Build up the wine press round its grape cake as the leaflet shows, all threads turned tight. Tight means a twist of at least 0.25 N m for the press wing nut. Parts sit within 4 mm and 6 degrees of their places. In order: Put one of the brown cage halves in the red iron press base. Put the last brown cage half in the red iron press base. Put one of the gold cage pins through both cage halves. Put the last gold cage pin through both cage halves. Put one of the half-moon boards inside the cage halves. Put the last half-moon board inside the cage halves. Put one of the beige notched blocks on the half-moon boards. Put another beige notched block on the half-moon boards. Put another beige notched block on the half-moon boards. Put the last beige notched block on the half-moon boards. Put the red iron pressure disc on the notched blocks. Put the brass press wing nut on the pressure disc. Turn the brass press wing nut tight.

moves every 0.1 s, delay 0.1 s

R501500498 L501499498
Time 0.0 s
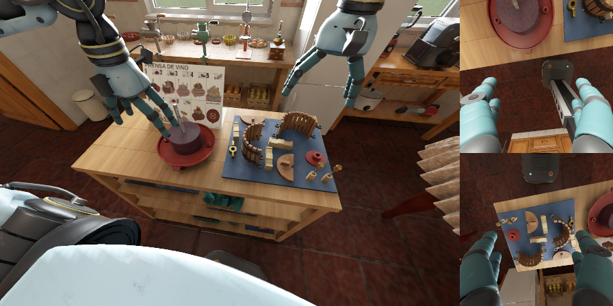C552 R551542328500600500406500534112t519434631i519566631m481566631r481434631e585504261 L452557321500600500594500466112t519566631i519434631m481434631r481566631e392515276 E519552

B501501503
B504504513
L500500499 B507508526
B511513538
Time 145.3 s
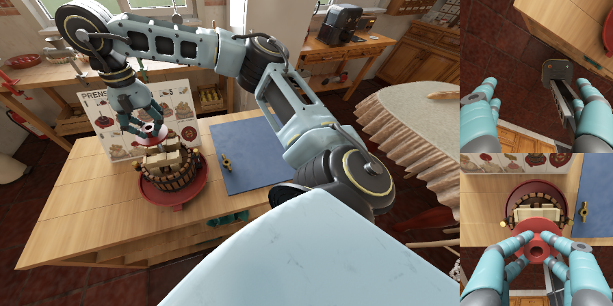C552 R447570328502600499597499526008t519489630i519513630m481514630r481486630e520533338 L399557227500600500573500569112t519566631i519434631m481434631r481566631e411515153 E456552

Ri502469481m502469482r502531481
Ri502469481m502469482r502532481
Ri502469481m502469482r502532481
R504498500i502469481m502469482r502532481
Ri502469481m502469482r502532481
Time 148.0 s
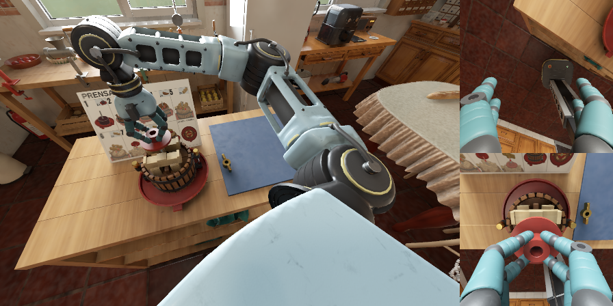C552 R448577328501600500597499526008t519489630i519513630m481514630r481486630e522536339 L399557227500600500573500569112t519566631i519434631m481434631r481566631e411515153 E456552

R501521499499500500500i502469481m502469482r502532481
R502519499i502469481m502469482r502532481
R502513499i502469481m502469482r502532481
R502509499i502469481m502469482r502532481
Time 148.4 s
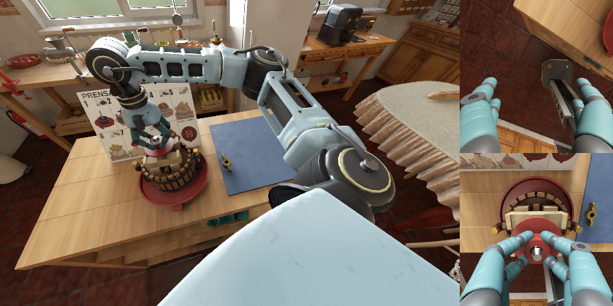C552 R447583328501600499597499526008t519489630i519513630m481514630r481486630e522539340 L399557227500600500573500569112t519566631i519434631m481434631r481566631e411515153 E456552

Ri502469481m502469482r502532481
Ri502469480m502469481r502532480
Ri502469481m502469482r502532481
Ri502469481m502469482r502532481
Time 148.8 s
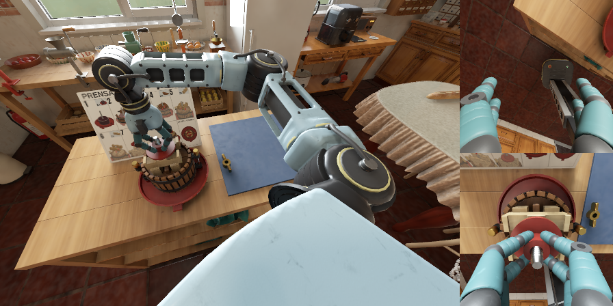C552 R447586328501600499597500526008t519489630i519513630m481514630r481486630e523540340 L399557227500600500573500569112t519566631i519434631m481434631r481566631e411515153 E456552

Ri502469481m503469482r502532481
Ri502469481m503469482r502532481
R501500500t499509496i501483492m501483492r501517492
Rt500501500i500501500m500500499r500501500
Rt500498500i500502500m500502500r500498500
Rt500496500i500504500m500503500r500496500
R502500500t499488500i500509500m500509500r500490500
Rt499486500i500511500m500511500r500489500
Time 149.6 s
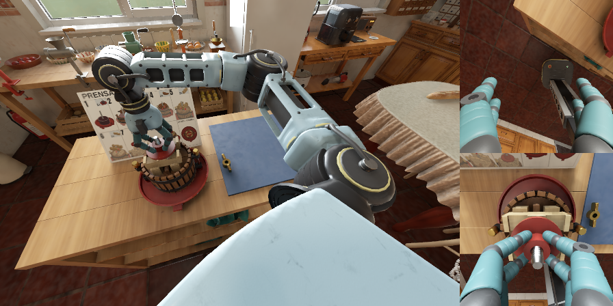C552 R447586328501600499597499526019t519483630i519519630m481519630r481481631e522540340 L399557227500600500573500569112t519566631i519434631m481434631r481566631e411515153 E456552

Rt499491500i500507500r500493500
Ri500502500m500502500r500498500
R501497500t500500501
R502489500
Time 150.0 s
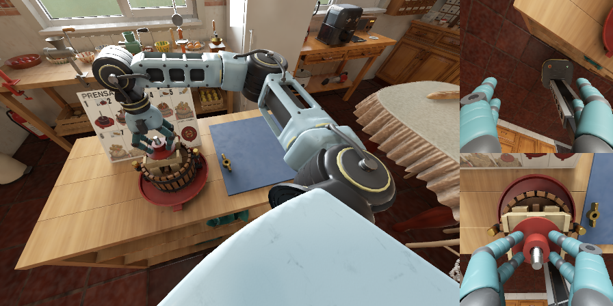C552 R448586328501600499597499526035t518474631i519525630m481526631r481475631e522540340 L399557227500600500573500569112t519566631i519434631m481434631r481566631e411515153 E456552

R504480500t500502501i500498501m500498501r500502501
R514468503500499501500t500505499i500492499m500492499r500508499
R527464507500498501500t500502500i500499500m500498500r500501500
R543478513500496500500
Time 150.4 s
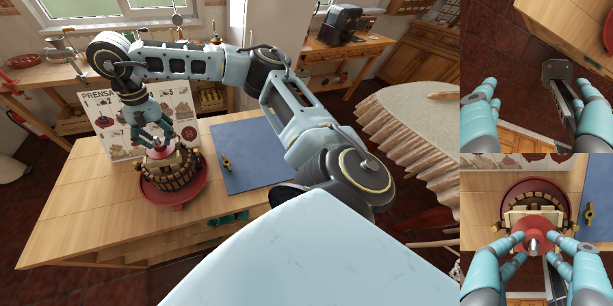C552 R450579329500600499597500526028t518477631i519521631m481522631r481479631e524538340 L399557227500600500573500569112t519566631i519434631m481434631r481566631e411515153 E456552

R554500517500495500500e551503508
R560527519500494500500e562514507
R563547518500494500500e565520502
R565557517500494499500
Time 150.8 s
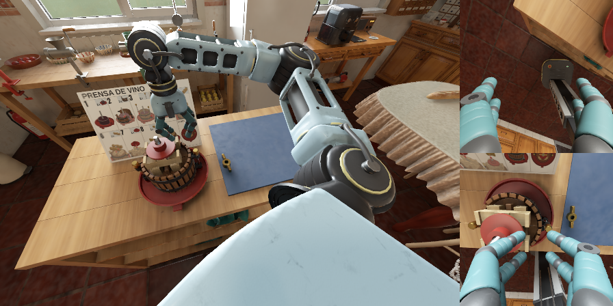C552 R469582335499600500595501533030t518477631i519523631m481523631r481477631e545540343 L399557227500600500573500569112t519566631i519434631m481434631r481566631e411515153 E456552

R566560515500495499500
R562561516
R556564517500498499500
R544567515
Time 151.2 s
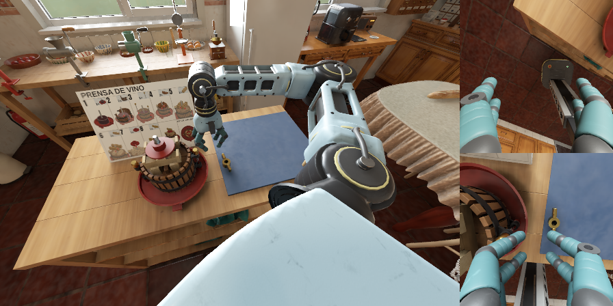C552 R490603341499600500593501537030t518477631i519523631m481523631r481476631e567547338 L399556227500600500573500569112t519566631i519434631m481434631r481566631e411514153 E456552

R531566511
R517555506501499500500
R508541503
R503523501
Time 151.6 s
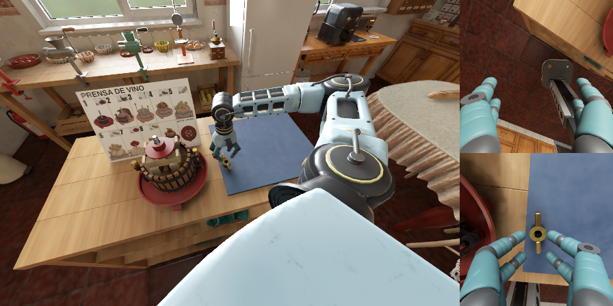C552 R498621344500600500593500538030t518477631i519523631m481523631r481476631e573551336 L399556228500600500573500569112t519566631i519434631m481434631r481566631e411514153 E456552

hold
hold
hold
hold
hold
